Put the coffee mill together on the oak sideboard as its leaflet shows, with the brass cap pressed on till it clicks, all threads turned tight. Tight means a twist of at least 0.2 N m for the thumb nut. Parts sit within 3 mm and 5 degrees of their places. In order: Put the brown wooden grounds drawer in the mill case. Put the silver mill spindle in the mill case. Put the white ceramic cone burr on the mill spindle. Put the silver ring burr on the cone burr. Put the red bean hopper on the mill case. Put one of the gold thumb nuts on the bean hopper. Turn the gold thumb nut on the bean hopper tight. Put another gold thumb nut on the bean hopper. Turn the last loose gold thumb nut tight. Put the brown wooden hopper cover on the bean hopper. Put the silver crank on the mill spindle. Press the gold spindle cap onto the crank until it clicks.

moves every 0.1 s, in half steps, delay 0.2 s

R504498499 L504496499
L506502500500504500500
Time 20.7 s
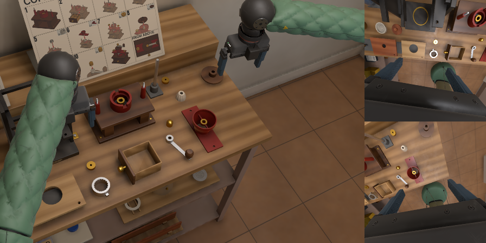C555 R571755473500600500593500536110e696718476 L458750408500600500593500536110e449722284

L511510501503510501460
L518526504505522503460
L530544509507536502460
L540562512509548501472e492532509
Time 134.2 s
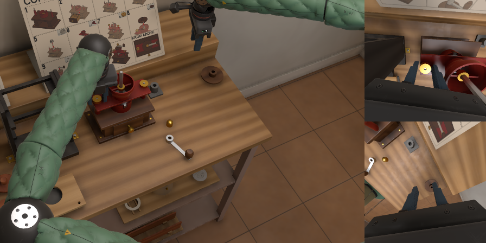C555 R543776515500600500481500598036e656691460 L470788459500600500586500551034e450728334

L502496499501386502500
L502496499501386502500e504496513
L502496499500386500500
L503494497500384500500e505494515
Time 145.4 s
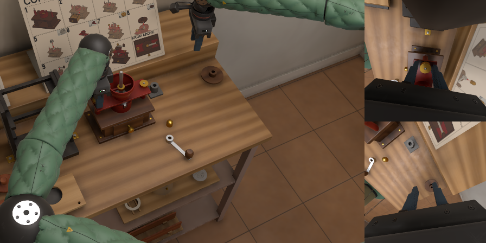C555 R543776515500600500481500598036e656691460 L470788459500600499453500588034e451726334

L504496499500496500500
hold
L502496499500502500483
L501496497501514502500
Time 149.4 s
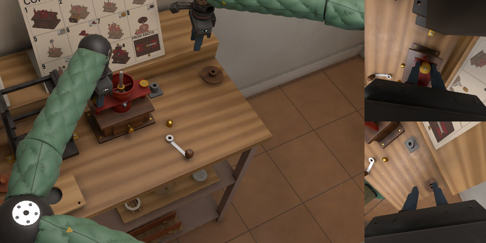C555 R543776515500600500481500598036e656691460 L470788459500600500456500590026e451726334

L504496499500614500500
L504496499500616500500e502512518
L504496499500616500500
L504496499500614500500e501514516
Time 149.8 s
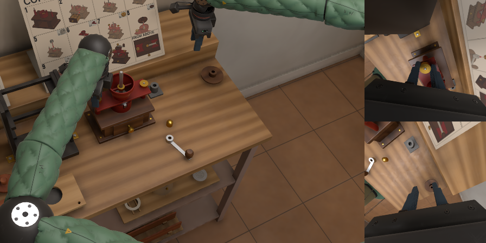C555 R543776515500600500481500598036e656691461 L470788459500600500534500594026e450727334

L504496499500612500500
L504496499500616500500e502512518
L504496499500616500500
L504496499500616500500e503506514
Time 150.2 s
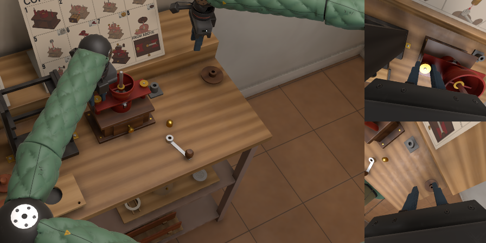C555 R543776515500600500481500598036e656691461 L470788459500600500592500540026e450729334

L503496497498612501500
L503496497498614501500
L504496499500606500500e501514516
L504496499500568500500
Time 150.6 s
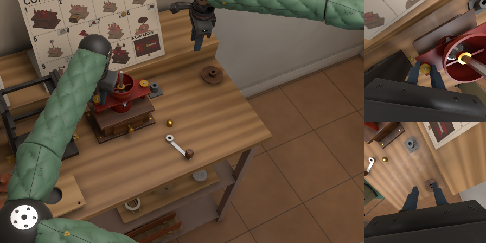C555 R543776515500600500481500598036e656691460 L470788459500600500591500460026e450731334

hold
L503496497500504500500
hold
hold
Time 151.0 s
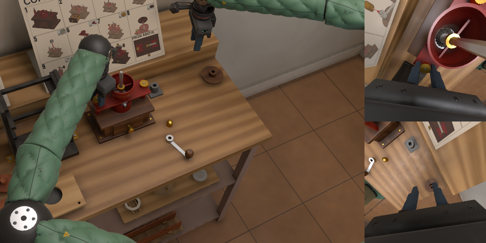C555 R543776515500600500481500598036e656691461 L470788459500600500575500434026e450731334

L503496497500486500510
L504496499500466500508
L504496499500432500500e505502520
L504496499500404500500
L501496497500388500500e505492515
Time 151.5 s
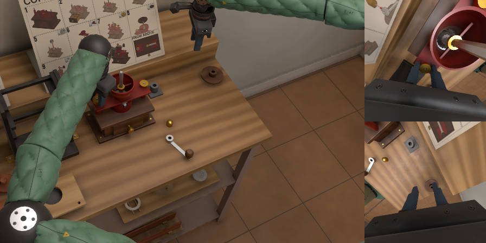C555 R543776515500600500481500598036e656691461 L470788459500600500582500442036e449731334

L501496497500386500500
L502494499500388500500
L504498499500386500500e505500520
L502498499500386500500
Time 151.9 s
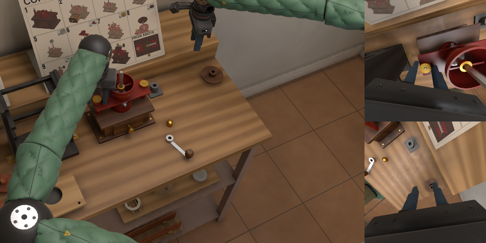C555 R543776515500600500481500598036e656691461 L470788459500600500599500512034e450729334

L502496499500386500500e505494515
L502494499500388500500
L504494499501386502500e505494515
L503498497501386502500
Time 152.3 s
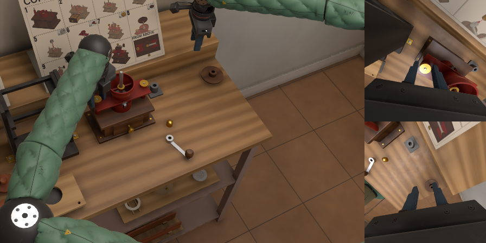C555 R543776515500600500481500598036e656691460 L470788459500600500550500587034e450728334

L503496497500388500500e505494515
L502496499500386500500
L502494499500394500483
L504496499500446500500e503502516
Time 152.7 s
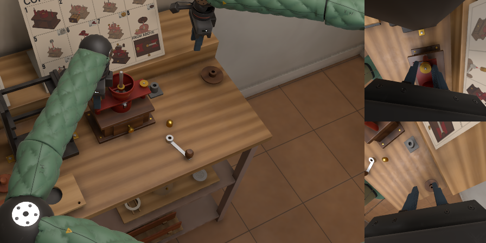C555 R543776515500600500481500598036e656691460 L470788459500600499471501596034e451726334

L503496497500506500500
L504496499501562502500e503504514
L504496499500596500500
L504496499500612500500e501514515
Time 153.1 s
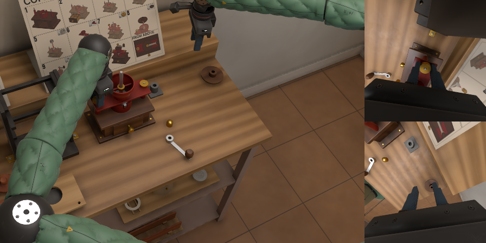C555 R543776515500600500481500598036e656691460 L470788459500600499444501583026e451725334

L504496499500614500500
L504496499500616500500e501514515
L504496499499614498500
L504496499499612498500e502514518
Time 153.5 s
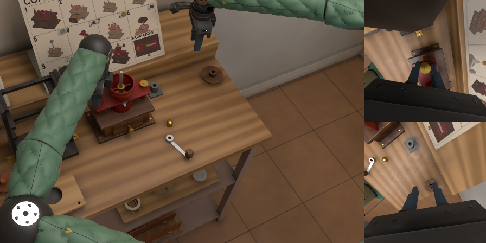C555 R543776515500600500481500598036e656691461 L470788459500600500514500599026e450727334

L504496499500614500500
L504496499500614500500e503508514
L504496499500614500500
L504496499500616500500
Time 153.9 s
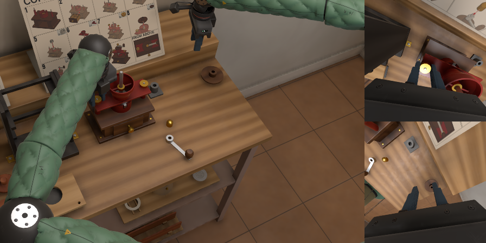C555 R543776515500600500481500598036e656691460 L470788459500600500587500549026e450729334

L504496499500614500500e501514516
L504496499500614500500
L504496499500604500510e502512518
L504496499500554500509
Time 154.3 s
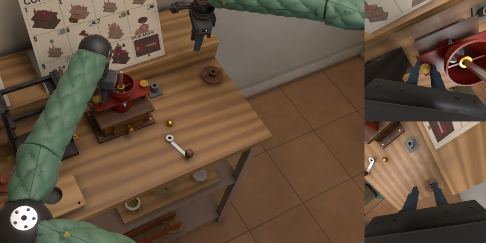C555 R543776515500600500481500598036e656691460 L470788459500600500598500479026e450730334

L504496499500494500500
L504496499500440500500e504500518
L501496497500406500500
L501496497500390500500e505494515
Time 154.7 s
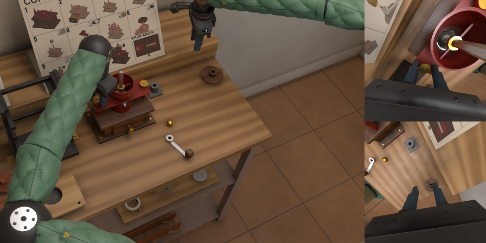C555 R543776515500600500481500598036e656691461 L470788459500600500585500447035e450731334

L501498497500386500500
L503494501500386500500
L504496499500384500500e505498520
L504496499500386500500
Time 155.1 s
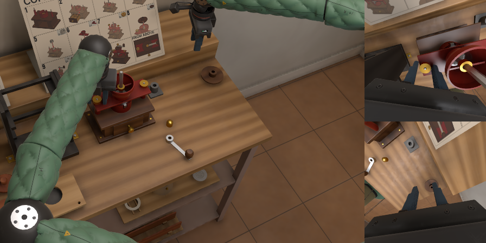C555 R543776515500600500481500598036e656691460 L470789459500600500597500523035e450730334

L504496499500386500500e505492515
L502496499500386500500
L502496499501388502500e505494515
L501498497501386502500
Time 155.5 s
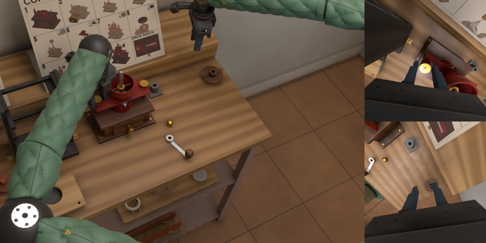C555 R543776515500600500481500598036e656691460 L470788459500600500550500586035e450727334

L503494497500386500500e504496513
L501496497500384500500
L502496499501394502500e505494515
L504496499501434502500
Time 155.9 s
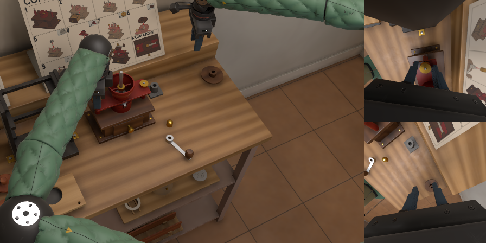C555 R543776515500600500481500598036e656691460 L470789459500600499470501595035e451726334

L504494499502474499500
hold
L502496499500500500500
L502496499500504500482
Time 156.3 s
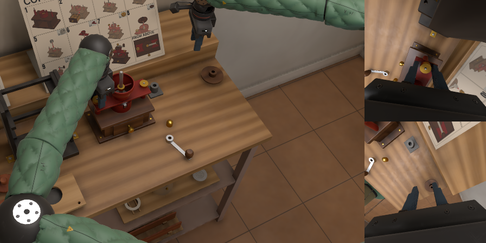C555 R543776515500600500481500598036e656691460 L470788459500600500435500576035e451725334

L504496499500516500500
L503496497500532500500
L504496499500564500500e502510518
L504496499500592500500
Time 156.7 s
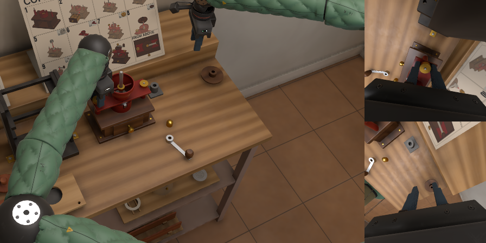C555 R543776515500600500481500598036e656691460 L470788459500600500441500581026e451726334

L504496499500606500500e502512518
L504496499500608500500
L504496499500608500500e502512518
L504496499500608500500
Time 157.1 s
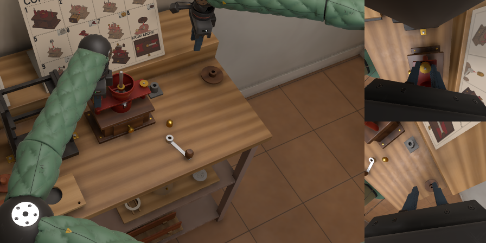C555 R543776515500600500481500598036e656691461 L470788459500600500492500600026e450727334

L504496499500608500500e502512518
L504496499500608500500
L504496499500610500500e502512518
L504496499500608500500
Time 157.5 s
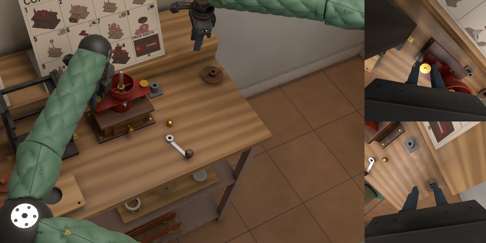C555 R543776515500600500481500598036e656691461 L470788459500600500571500571026e450729334

L504496499500608500500e503506514
L504496499500608500500
L504496499500608500500
L504496499500602500500e501514516
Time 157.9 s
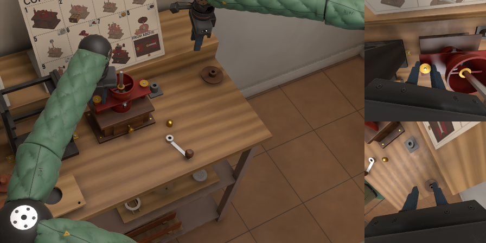C555 R543776515500600500481500598036e656691461 L470788459500600500600500501026e450730334

L504496499500564500500
L504496499500526500500
hold
hold
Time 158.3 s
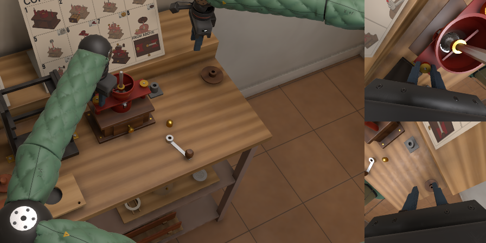C555 R543776515500600500481500598036e656691461 L470789459500600500585500447026e450731334

hold
L504496499500516500500
L504496499500528500500
L504496499500522500500
hold
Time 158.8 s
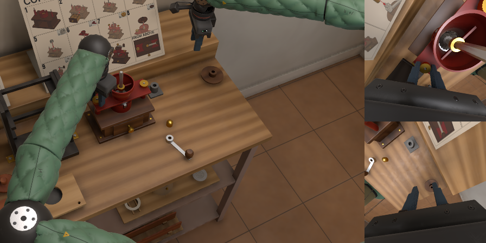C555 R543776515500600500481500598036e656691461 L470789459500600500580500439026e449731334

L503496497500502500500
hold
hold
L504496499498486501510
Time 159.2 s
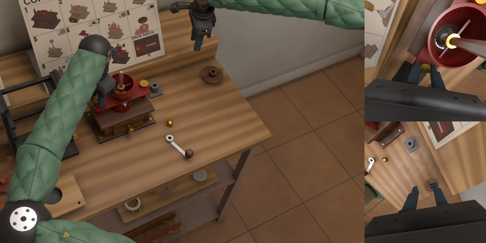C555 R543776515500600500481500598036e656691461 L470789459500600500575500434026e449732334

L504496499498468501509
L504496499500438500500e505494515
L504496499500414500500
L501496497500402500500
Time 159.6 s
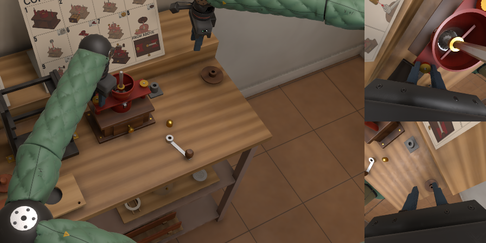C555 R543776515500600500481500598036e656691461 L470789459500600499584500446035e450732334

L502496499500402500500e504502518
L501498497500398500500
L504496499501400502500e505494515
L503498497501400502500
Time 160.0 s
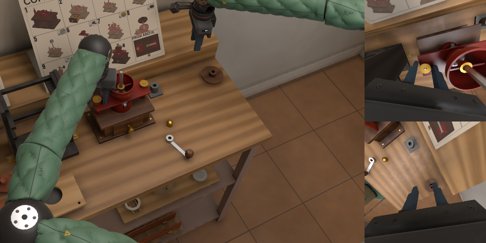C555 R543776515500600500481500598036e656691460 L470788459500600500599500513035e450730334

L504494499500400500500e505492515
L502494499502400499500
L502494499500410500482
L501498497500454500500
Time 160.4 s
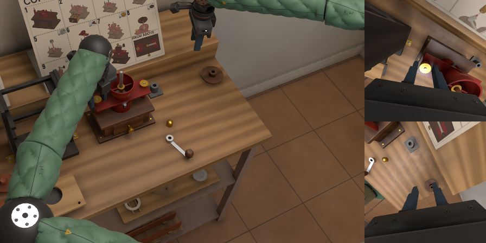C555 R543776515500600500481500598036e656691460 L470788459500600500560500580035e450728334

L502498499500510500500
L502496499500562500500e503504516
L502496499500596500500
L504496499500612500500
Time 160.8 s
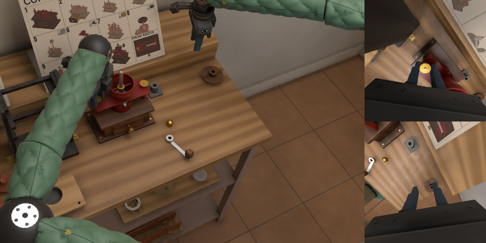C555 R543776515500600500481500598036e656691461 L470788459500600500551500586026e450728334

L504498499500618500500e501516515
L504496499500614500500
L504496499500616500500e503506514
L504496499500618500500
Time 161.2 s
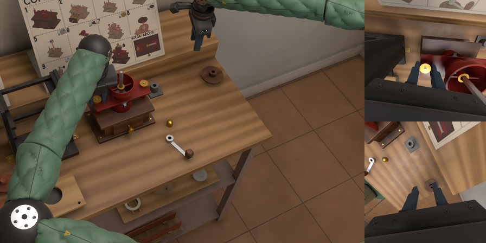C555 R543776515500600500481500598036e656691461 L470788459500600500599500516027e450730334

L504496499500610500500
L504496499500572500500
L504496499500528500500
hold
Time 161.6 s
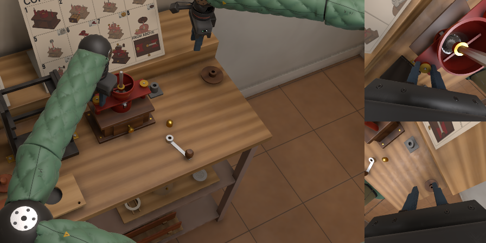C555 R543776515500600500481500598036e656691461 L470789459500600500585500447026e449732334

hold
hold
L504496499500516500500e504502518
L504496499500528500500
L504496499500524500500
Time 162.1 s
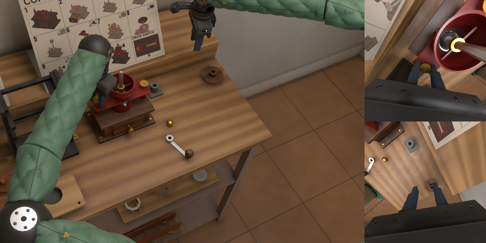C555 R543776515500600500481500598036e656691461 L470789459500600500584500445026e449732334

hold
hold
hold
hold
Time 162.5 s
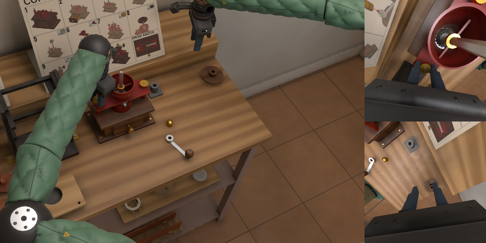C555 R543776515500600500481500598036e656691461 L470789459500600500576500434026e450732334

L504496499500500500510
hold
hold
hold
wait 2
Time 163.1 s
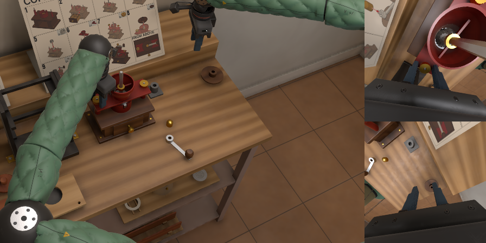C555 R543776515500600500481500598036e656691460 L470789459500600500575500434036e450732334

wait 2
R508504499500498500500 L501488497
R516516503500498500512 L503476497
R529534509500496500500e496530514 L503462490
R538550512500494500500e505536520 L504454482
R548566516500492500500e513544525 L506452460
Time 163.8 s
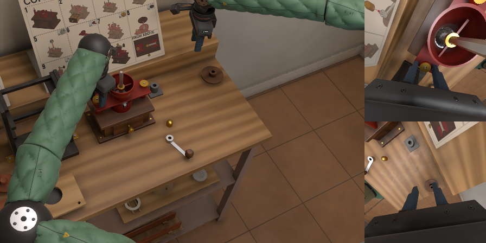C555 R545779515500600500480500598041e658692462 L470786459500600500575500434036e450731333

R555576519500492500500e518550530 L507454441
R558580523500492500500e520554529 L509464419
R557578519500492500500e529568535 L508472406e488506428
R550570517500492500500e532576538 L503482398e490514421
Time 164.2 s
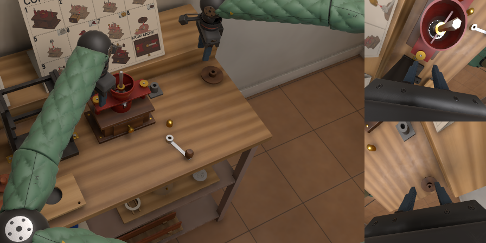C555 R554793519500600500474500597048e665698466 L471777450500600500575500434036e448729323

R543558515500492500500 L496482396e491518417
R533542510 L484486402
R521524506501498502500 L469492415
R511510502 L454498425
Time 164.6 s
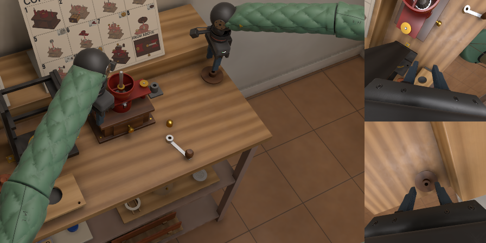C555 R564808523500600500469500595048e672707471 L470774429500600500575500434036e445733303

R504502501 L445504438500500500500
L442508448
L446508459
L459506472
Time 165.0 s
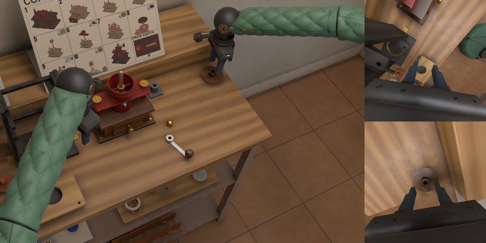C555 R566810523500600500468500595048e673708472 L460774415500600500575500434036e445739289

L475502483
L490498491
hold
hold
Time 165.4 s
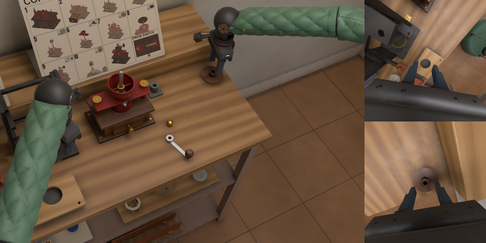C555 R566810523500600500469500595048e674708472 L452776410500600500575500434036e446741285

hold
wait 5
R504502499
R502512499
R502524499
